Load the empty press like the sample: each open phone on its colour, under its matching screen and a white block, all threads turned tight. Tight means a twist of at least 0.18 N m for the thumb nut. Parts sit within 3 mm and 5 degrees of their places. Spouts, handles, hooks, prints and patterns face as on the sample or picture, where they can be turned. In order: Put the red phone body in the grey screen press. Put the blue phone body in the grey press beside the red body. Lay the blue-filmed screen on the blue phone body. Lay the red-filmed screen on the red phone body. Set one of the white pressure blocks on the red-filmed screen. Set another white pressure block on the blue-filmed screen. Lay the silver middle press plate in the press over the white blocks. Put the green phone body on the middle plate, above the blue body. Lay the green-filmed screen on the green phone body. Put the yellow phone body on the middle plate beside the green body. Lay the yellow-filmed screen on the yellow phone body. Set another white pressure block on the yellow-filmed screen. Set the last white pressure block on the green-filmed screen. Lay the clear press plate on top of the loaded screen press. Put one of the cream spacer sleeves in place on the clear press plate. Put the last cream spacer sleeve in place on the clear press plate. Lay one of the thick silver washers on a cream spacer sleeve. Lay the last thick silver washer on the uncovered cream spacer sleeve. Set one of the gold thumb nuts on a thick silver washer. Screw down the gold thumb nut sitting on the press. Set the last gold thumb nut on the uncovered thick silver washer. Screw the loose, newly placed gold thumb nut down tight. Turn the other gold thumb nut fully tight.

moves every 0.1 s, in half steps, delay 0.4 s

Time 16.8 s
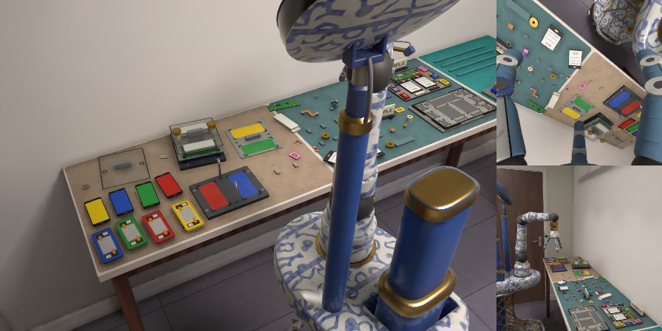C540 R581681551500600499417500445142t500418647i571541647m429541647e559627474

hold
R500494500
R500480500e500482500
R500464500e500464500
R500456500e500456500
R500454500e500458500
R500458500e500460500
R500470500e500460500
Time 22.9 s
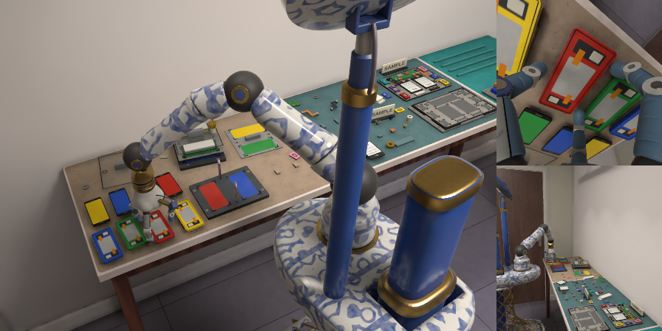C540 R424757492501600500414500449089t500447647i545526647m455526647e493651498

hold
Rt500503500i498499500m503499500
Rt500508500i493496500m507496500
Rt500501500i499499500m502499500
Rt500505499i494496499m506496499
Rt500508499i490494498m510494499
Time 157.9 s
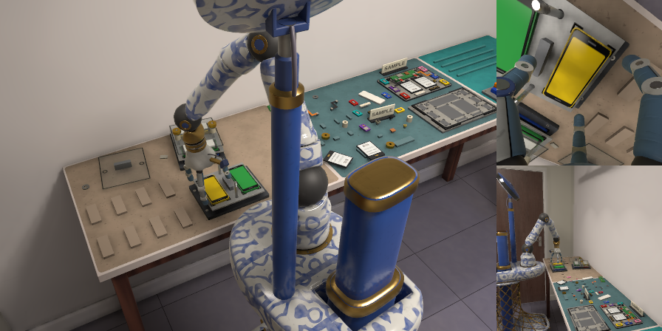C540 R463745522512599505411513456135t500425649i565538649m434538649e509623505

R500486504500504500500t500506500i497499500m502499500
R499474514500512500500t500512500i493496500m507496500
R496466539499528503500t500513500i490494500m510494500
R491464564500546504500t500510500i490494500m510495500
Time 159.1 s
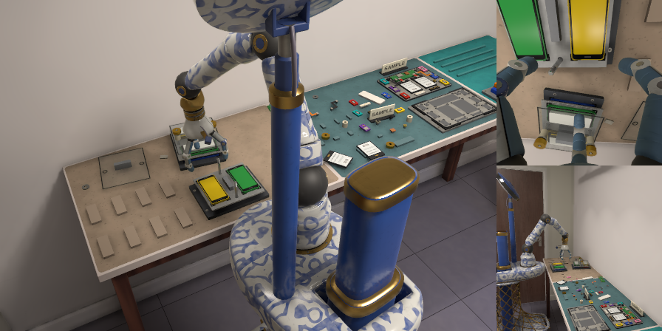C540 R459734548507600498403507523105t500437647i551529647m449530647e510627512

R491504555506542503500t500508500i490494489m510494490
R496504531504524503500t500508500i495497494m505497494
R499502514503510501500t500511495i496498494m504498494
Rt500512491m503498495
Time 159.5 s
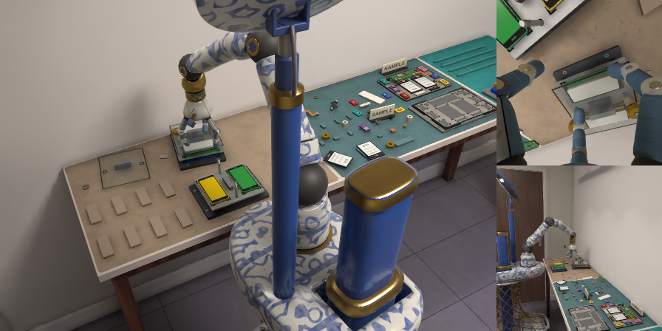C540 R456733568502600498428503569080t500446647i539522645m461523646e507635521

Rt500512488i498499497
R501500497t500508496i495497497m505497497
Rt500509499i487492493m513493493
R500500500t500498502i500501500m500501500 B500498500
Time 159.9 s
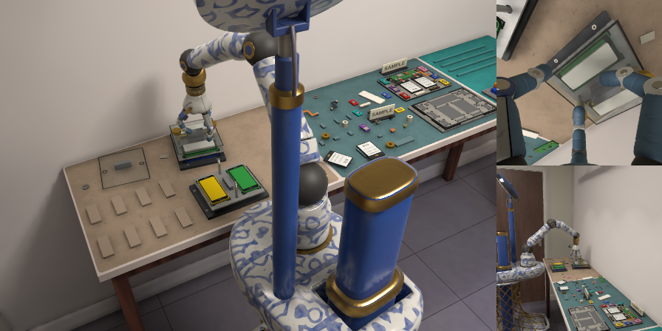C540 R455734575501600500440501580060t500458644i530517636m469518637e506636523

Rt500500497i503502501m498502501 B499494500
Rt500497497i507504503m493504503 B498486500
B497478501
Rt500500499 B497471501
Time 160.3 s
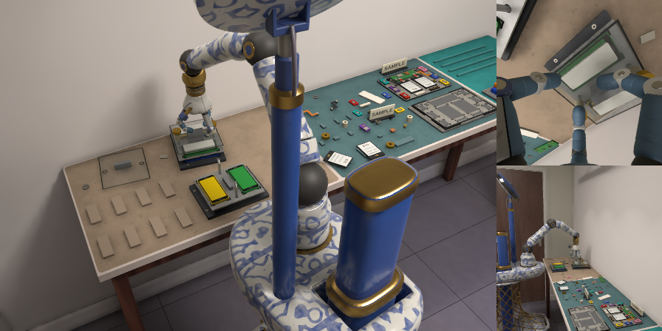C540 R455734575501600500440501580039t500469638i522513631m477513631e506636522

Rt500500499 B496465501
B495460501
B494455501
B494450501
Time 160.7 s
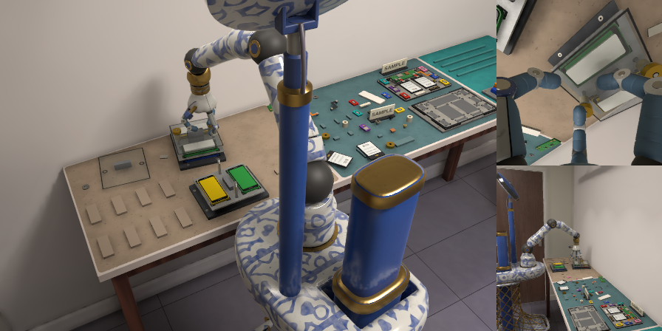C540 R461734578501600500440501580049t500467635i528516634m472516633e514636526

B494447501
B494446501
B494446502
B493446502
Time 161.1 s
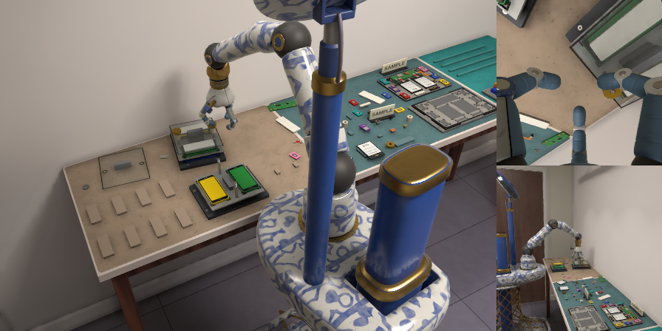C540 R478734586501600500440501580050t500467634i528516634m472517633e532636535

B493448501
B494451501
B495454501
B495458501
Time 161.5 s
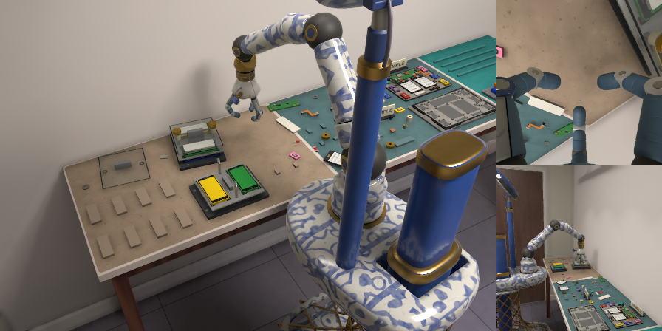C540 R499734597501600500439501579050t500467634i528516634m472517633e553636546

B496464501
B497471501
B497478501
B498486500
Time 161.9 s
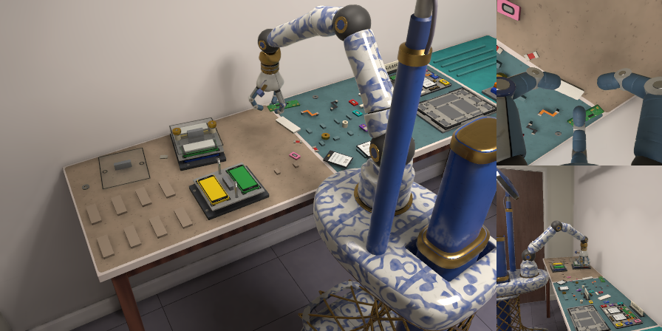C540 R518734606501600500439501579050t500467634i528516634m472517633e571636555

B499493500
hold
hold
hold
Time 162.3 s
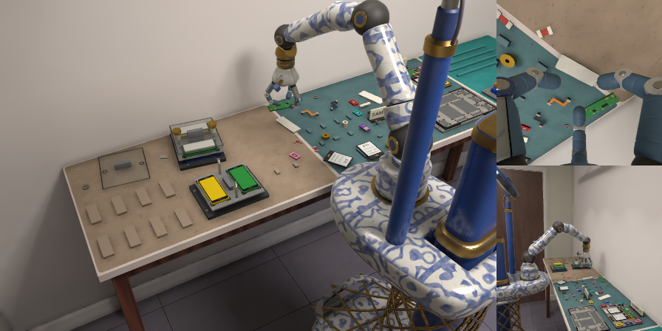C540 R528734611501600500439501579050t500467634i528516634m472517633e580636560

hold
R502512499
R504528498
R513552500500502500500
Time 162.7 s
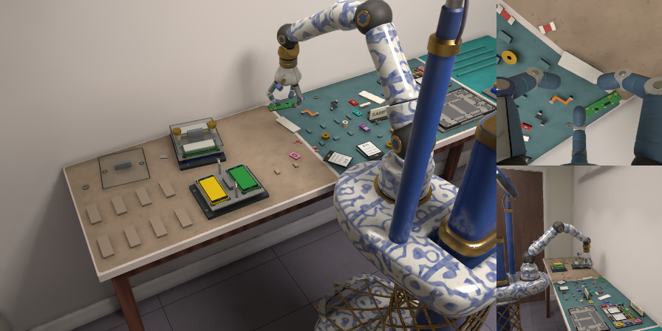C540 R529734612501600500439501579050t500467634i528516634m472517633e580636560

R521574498
R523584497500502500500
R519584497500502500500
R511566499
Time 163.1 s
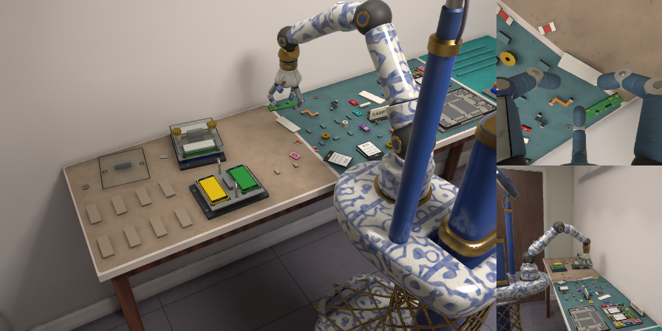C540 R529738612501600500439501579050t500467634i528516634m472517633e580638562

R504546498
R502528499
R500518500
hold
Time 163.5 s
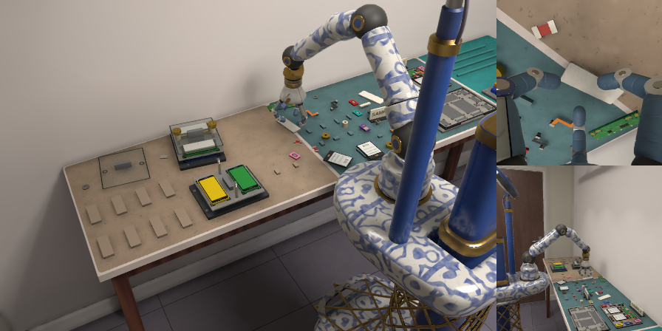C540 R534757611501600499440501580050t500467634i528516634m472517633e578644567

hold
Rt500503499i498499499m503499499
R500504500t500509499i493496499m507496499
Rt500512499i490494499m510494499
